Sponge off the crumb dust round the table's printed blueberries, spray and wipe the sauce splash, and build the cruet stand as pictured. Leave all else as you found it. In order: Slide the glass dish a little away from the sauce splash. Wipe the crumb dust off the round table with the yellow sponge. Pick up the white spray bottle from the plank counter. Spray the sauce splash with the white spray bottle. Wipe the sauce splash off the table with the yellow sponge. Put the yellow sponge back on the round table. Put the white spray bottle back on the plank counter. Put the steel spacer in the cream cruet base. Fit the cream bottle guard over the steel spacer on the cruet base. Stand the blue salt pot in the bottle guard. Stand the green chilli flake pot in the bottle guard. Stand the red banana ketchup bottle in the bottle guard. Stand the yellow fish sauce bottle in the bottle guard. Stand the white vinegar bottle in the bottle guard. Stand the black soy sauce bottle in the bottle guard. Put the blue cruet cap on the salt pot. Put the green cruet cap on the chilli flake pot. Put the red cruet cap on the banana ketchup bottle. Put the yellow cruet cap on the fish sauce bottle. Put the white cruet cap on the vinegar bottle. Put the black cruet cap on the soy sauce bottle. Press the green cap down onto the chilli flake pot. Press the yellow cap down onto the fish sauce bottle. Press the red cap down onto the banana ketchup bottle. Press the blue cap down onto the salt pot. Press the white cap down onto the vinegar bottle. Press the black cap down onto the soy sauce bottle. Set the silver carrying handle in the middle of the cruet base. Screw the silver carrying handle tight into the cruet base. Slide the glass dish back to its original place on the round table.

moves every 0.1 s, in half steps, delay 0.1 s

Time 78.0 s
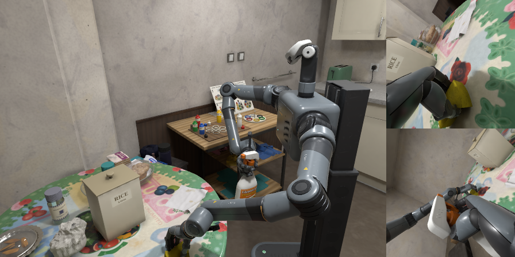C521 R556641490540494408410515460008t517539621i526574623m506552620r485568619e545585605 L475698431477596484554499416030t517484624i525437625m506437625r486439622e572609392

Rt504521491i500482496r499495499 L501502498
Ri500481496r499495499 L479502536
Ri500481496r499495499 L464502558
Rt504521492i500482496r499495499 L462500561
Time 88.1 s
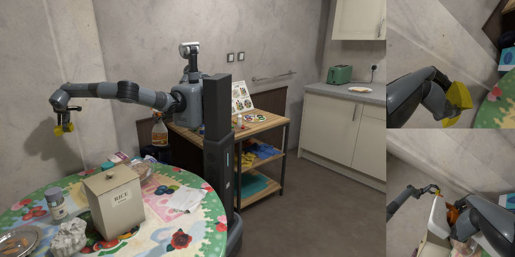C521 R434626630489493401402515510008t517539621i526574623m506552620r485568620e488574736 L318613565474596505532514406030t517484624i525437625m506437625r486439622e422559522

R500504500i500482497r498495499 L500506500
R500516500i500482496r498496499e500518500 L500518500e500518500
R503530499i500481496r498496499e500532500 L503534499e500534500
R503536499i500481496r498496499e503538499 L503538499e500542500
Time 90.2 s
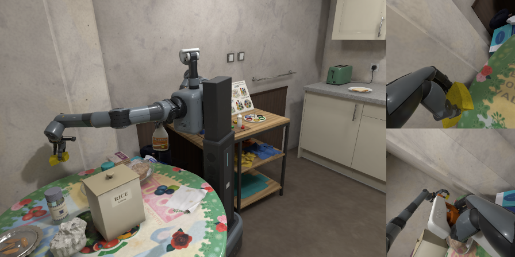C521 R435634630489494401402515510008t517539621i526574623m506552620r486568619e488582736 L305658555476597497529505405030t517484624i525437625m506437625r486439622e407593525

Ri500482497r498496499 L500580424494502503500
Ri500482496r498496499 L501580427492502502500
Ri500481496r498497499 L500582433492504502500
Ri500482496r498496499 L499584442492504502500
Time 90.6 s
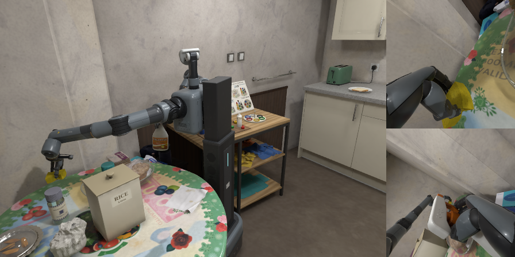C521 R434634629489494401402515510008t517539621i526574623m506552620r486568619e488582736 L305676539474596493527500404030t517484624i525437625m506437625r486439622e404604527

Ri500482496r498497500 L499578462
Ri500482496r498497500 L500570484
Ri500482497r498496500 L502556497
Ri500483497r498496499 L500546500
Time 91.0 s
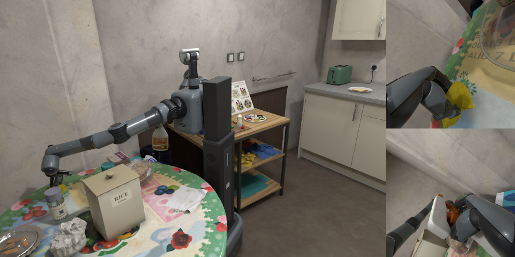C521 R434634629489494401402515510008t516539621i526574623m506552620r485568620e488582736 L305693532473596491525498403030t517484624i525437625m506437625r486439622e400615535

Ri500483497r498496499 L500528500
Ri500482496r498496499
Ri500482496r498496499
Ri500482496r498496499
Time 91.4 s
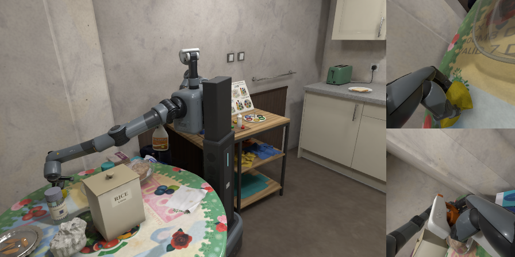C521 R434634630489493401402515510008t516539621i526574623m506552620r486568619e488582736 L305697533473596491525498403030t517484624i525437625m506437625r486439622e399617538

Ri500482497r498496499
Ri500483497r498497500 L500500500
R494496506502502501500i500483497r498497500 Li500502500m500501500r500501500
R476492518502510501500i500482496r498497500 Lt500499500i501492501m500491500r499491501
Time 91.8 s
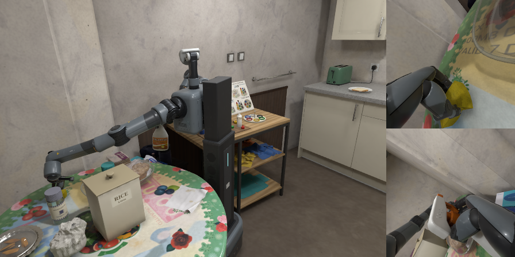C521 R433634630488493401402515511008t517539621i526574623m506552620r485568620e488582736 L305697532473596491526498403031t517484624i525436626m506436626r486438622e399618538

R455488534502518501500i500482496r498496499 Lt500510500i502478500m500480500r498477501
R439486546502524501500i500482496r498496499e516492505 L500496500t500515499i503473499m500477499r498474500
R429484551502526501500i500482497r498496499e511492502 Lt500514499i502476498m500480499r498479499
R426482552502528501500i500483497r498496499e505494499 Li501488498m500485498r499487498
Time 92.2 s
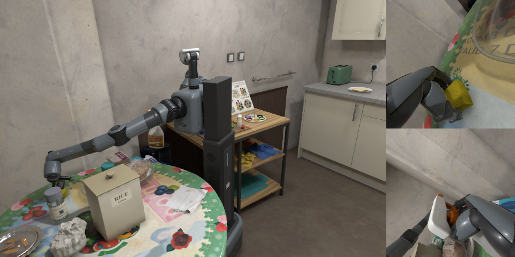C521 R421632639473493404404515525008t517539621i526574623m506552620r486568619e490581737 L305697532473596491526498403069t517497624i528410625m506413625r484413623e399617538

R428482553502528501500i500483497r498497499e506494501 L502498501t500503500i500496499m500492499
R434484550503526502500i500482496r498497500e501496498 L503496499m500497499
R440484544503524502500i500482496r498497500 L501490498
R453488533502520501500i500482496r498496500 L501480498m500501500e502482489
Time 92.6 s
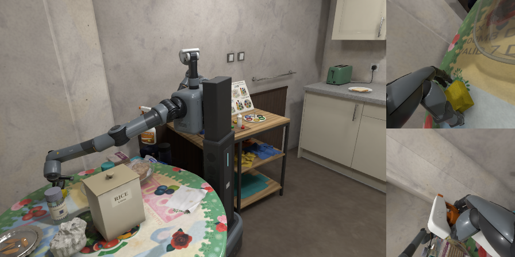C521 R406629650456494411411514543008t516539621i526574623m506552620r485569620e491581737 L305696532473596491526498403078t517501624i528406624m506406624r483406621e399617537

R468490523500514500500i500482497r498496499 L500462500
R485494510i500483497r498496499 L503436499
R499494502503502499500i500483497r498496499 L504416500
Ri500482496r498496499 L504398500
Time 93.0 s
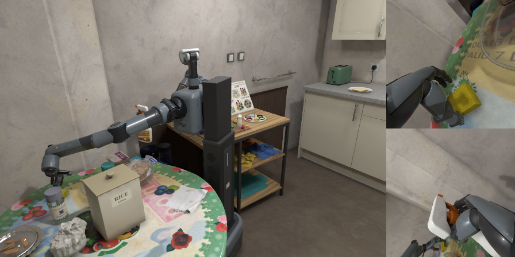C521 R401628653450493414414515549008t516539621i526574623m506552620r485568619e490581737 L305684532473596490526498403078t517500624i528406624m506406624r483406621e402608530

R503496499i500482496r498496499 L503392502
Ri500482496r498496499 L502390501
Ri500482497r498497500 L504394505
Ri500483497r498497500 L513400521504498498500
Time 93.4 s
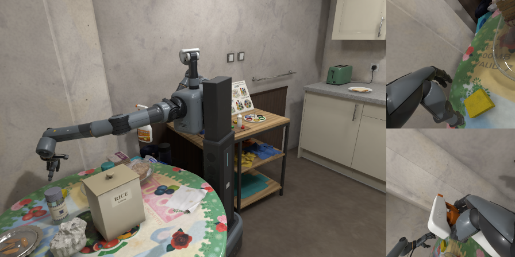C521 R401628653450494414414515549008t516539621i526574623m506552620r485568619e490581737 L305658533473596491526498403078t517500624i528406624m506406624r483406621e407596525

Ri500483497r498497500 L527414541505496496500
Ri500482496r498496499 L541446565510492494500i500501500
Ri500482496r498496499 L551480583512488491500
Ri500482497r498496499 L555498592513486489500
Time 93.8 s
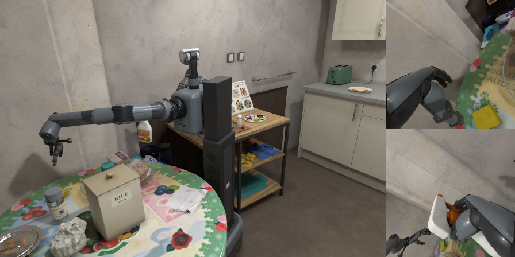C521 R401628653450494414414515549008t516539621i526574623m506552620r485568619e490581737 L313649546478597495532502405078t517500624i528406624m506406624r483406621e414581522

Ri500482497r498496499 L555504592513488489500
Ri500482497r498496500 L556506590515488490500
Ri500482496r498496500 L556504590514488492500
Ri500482496r498497500 L556504590512488491500
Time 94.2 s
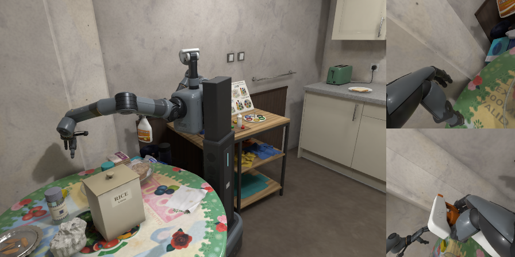C521 R401628653450494414414515549008t516539621i526574623m506552620r485568620e490581737 L325650566485599502542508409077t517500624i528406624m506406624r483406621e419570523

Ri500482496r498496499 L555504589512488491500e515478502
Ri500482497r498495499 L552504586512488491500e511484502
Ri500483497r498496499 L547502578512490491500e507486504
Ri500482497r498496499 L538502561510492494500e503488506
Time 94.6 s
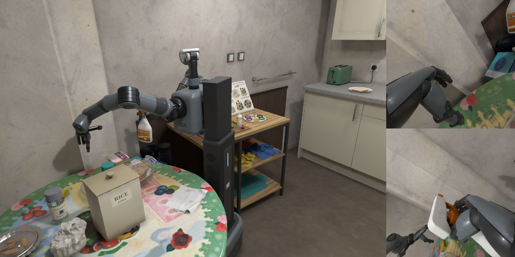C521 R401628653450494414414515549008t517539621i526574623m506552620r486568620e490581737 L336651584491599509550512414077t517500624i528406624m506406624r483406621e422565524

Ri500482496r498496499 L527500541506496497500e501492505
Ri500482496r498496499 L514500520504498498500
Ri500482496r498497499
Ri500482497r498497500 L500500500
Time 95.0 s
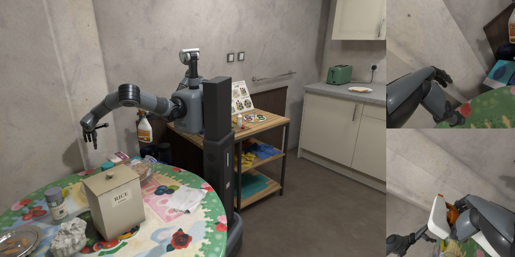C521 R401628653450494414414515549008t516539621i526574623m506552620r486568619e490581737 L340651590493599512553514416077t517500624i528406624m506406624r483406621e422564524

Ri500483497r498497500
R502494501i500483497r498497500 L500496500
R502484501i500482496r498496499e500484500 L501484498e500486500
R503468499i500482497r498496499e498468499 L503468499e500468500
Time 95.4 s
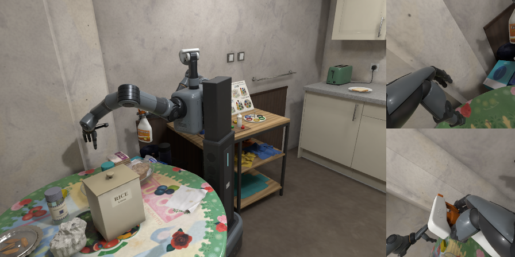C521 R401626653450494414414515549008t516539621i526574623m506552620r485568619e490580737 L340649590493599512553514416077t517500624i528406624m506406624r483406621e422563524

R501456498i500482497r498496499e498456499 L503458499e499458502
R503458499i500482497r498496499e498458499 L503462499e499460502
R503466499i500482496r498496499e500466500 L501470498e500470500
Ri500482496r498496500e499484497 L500486500
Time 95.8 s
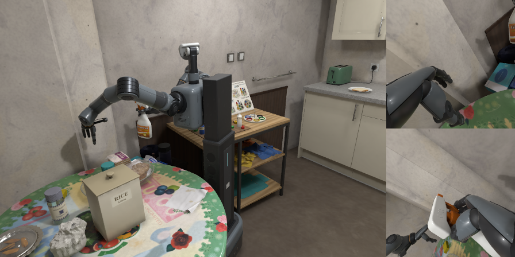C521 R401619653450494414414515549008t517539621i526574624m506552620r486568619e490572737 L340642590493599512552514416077t517500624i528406624m506406624r483406621e422555525

Ri500482496r498497500
R500496500i500482497r498497500
Ri500482497r498496499
Ri500482497r498496499 L503496499
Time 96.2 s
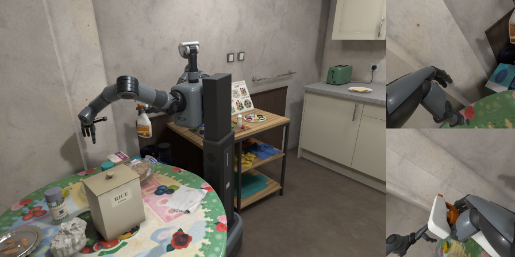C521 R401619653450494414414515549008t517539621i526574624m506552620r485568620e490571737 L340642590493599512553514416077t517500624i528406624m506406624r483406621e422555525

Ri500482496r498496499 B499500499
Ri500482496r498496499 B495500493
Ri500482496r498496499 B486500481
Ri500482497r498496499 L504498500 B476501466
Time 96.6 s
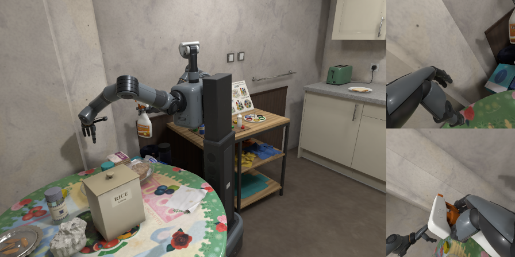C521 R405619655447494415416515552008t516539621i526574623m506552620r486568619e495571736 L341642594494599512550514414077t517500624i528406624m506406624r483406621e422555525

R510494499i500483497r498497499 B466501453
Ri500483497r498497500 L509492501 B458502443
Ri500482496r498497500 L507494500 B452503436
R504494498503502499500t505521492i500482496r498496500 B448503429
